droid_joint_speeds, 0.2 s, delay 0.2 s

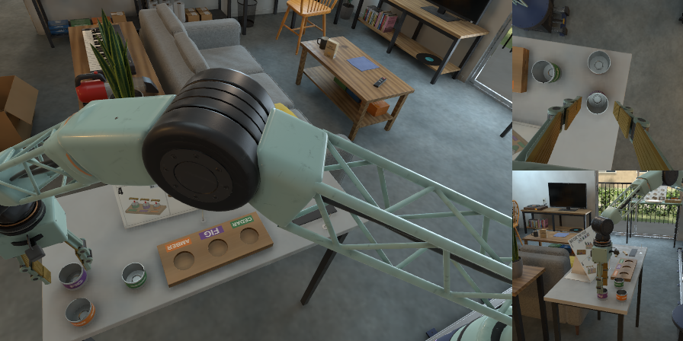R joints -52 68 56 0 56 51, 668 815 79, 0 0 -100, -2 100 0, 82. Torso joints 260. Base. Camera 172 569 872, 59 -33 -73, -41 -91 8

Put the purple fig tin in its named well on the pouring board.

[0.00, 0.05, -0.01, 0.00, -0.04, 0.00, 0.53, 0.000, 0.000, 0.000, 0.00]
